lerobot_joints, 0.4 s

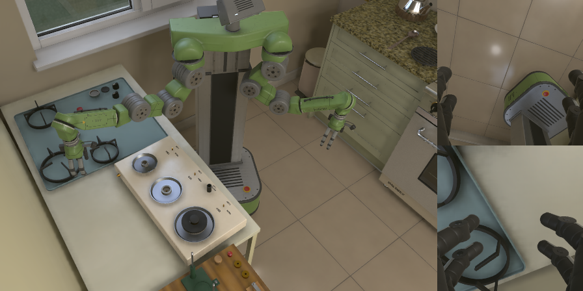R joints 61 44 57 12 118 151 59, 358 -693 917, 0 1 -100, 100 -5 0, 68, tips 18 -42 146, 18 42 147, -18 41 147, -18 -42 146. L joints 65 -35 85 63 61 -149 128, 228 514 750, 0 0 -100, 66 -75 0, 126, tips 18 74 147, 18 -74 147, -18 -74 147, -18 74 147. Torso joints 547. Base. Camera 1468 -354 2235, -64 14 -75, 18 98 3
{"right_j1.pos": 61.0, "right_j2.pos": 44.4, "right_j3.pos": 57.0, "right_j4.pos": 11.9, "right_j5.pos": 117.8, "right_j6.pos": 151.0, "right_j7.pos": 59.4, "right_grip.pos": 54, "right_thumb_x.pos": 18.3, "right_thumb_y.pos": -41.8, "right_thumb_z.pos": 146.4, "right_index_x.pos": 18.4, "right_index_y.pos": 42.1, "right_index_z.pos": 146.5, "right_middle_x.pos": -18.4, "right_middle_y.pos": 41.4, "right_middle_z.pos": 146.6, "right_ring_x.pos": -18.4, "right_ring_y.pos": -42.0, "right_ring_z.pos": 146.4, "left_j1.pos": 65.0, "left_j2.pos": -35.1, "left_j3.pos": 85.0, "left_j4.pos": 63.3, "left_j5.pos": 60.9, "left_j6.pos": -149.2, "left_j7.pos": 127.7, "left_grip.pos": 100, "left_thumb_x.pos": 18.4, "left_thumb_y.pos": 74.0, "left_thumb_z.pos": 146.6, "left_index_x.pos": 18.4, "left_index_y.pos": -74.1, "left_index_z.pos": 146.5, "left_middle_x.pos": -18.4, "left_middle_y.pos": -74.1, "left_middle_z.pos": 146.5, "left_ring_x.pos": -18.4, "left_ring_y.pos": 74.1, "left_ring_z.pos": 146.5, "t1.pos": 546.8, "forward.pos": 0.0, "left.pos": 0.0, "turn_left.pos": 0.0}

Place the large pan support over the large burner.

{"right_j1.pos": 69.8, "right_j2.pos": 60.4, "right_j3.pos": 33.0, "right_j4.pos": 15.8, "right_j5.pos": 125.3, "right_j6.pos": 140.8, "right_j7.pos": 63.1, "right_grip.pos": 54, "right_thumb_x.pos": 18.2, "right_thumb_y.pos": -42.4, "right_thumb_z.pos": 146.1, "right_index_x.pos": 18.4, "right_index_y.pos": 42.2, "right_index_z.pos": 146.1, "right_middle_x.pos": -18.4, "right_middle_y.pos": 41.6, "right_middle_z.pos": 146.7, "right_ring_x.pos": -18.4, "right_ring_y.pos": -41.4, "right_ring_z.pos": 146.6, "left_j1.pos": 64.9, "left_j2.pos": -35.1, "left_j3.pos": 85.0, "left_j4.pos": 63.3, "left_j5.pos": 60.9, "left_j6.pos": -149.2, "left_j7.pos": 127.8, "left_grip.pos": 100, "left_thumb_x.pos": 18.4, "left_thumb_y.pos": 74.0, "left_thumb_z.pos": 146.6, "left_index_x.pos": 18.4, "left_index_y.pos": -74.1, "left_index_z.pos": 146.5, "left_middle_x.pos": -18.4, "left_middle_y.pos": -74.1, "left_middle_z.pos": 146.5, "left_ring_x.pos": -18.4, "left_ring_y.pos": 74.1, "left_ring_z.pos": 146.5, "t1.pos": 546.5, "forward.pos": 0.1, "left.pos": 0.0, "turn_left.pos": 0.0}
